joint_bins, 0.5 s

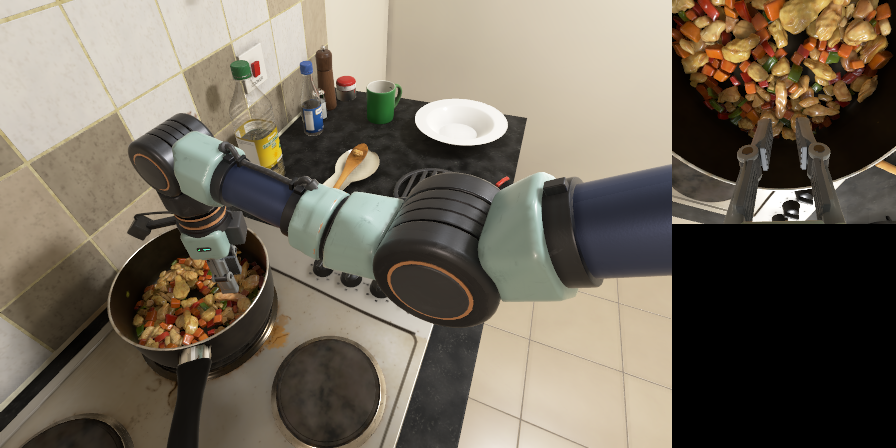R joints 3 45 53 0 -98 -31, 585 -27 81, 1 0 -100, 48 -88 0, 24. Torso joints 563. Base. Camera 265 191 537, 34 -61 -72, -90 -43 -6

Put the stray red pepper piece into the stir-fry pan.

158 92 219 128 85 78 64 128 128 128 128
